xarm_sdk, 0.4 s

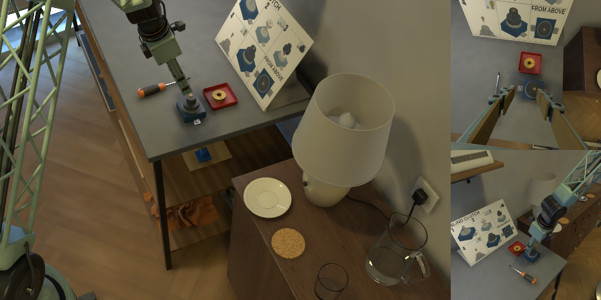R 624 592 133, 31 2 -95, 2 -100 -2, 62. Camera 251 -539 1266, 27 56 -78, 92 -39 4
arm.set_servo_cartesian([624.4, 591.7, 133.3, -178.8, -18.0, 0.6])
arm.set_gripper_position(300)

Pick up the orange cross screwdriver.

arm.set_servo_cartesian([608.5, 610.6, 134.5, -178.8, -29.6, 1.6])
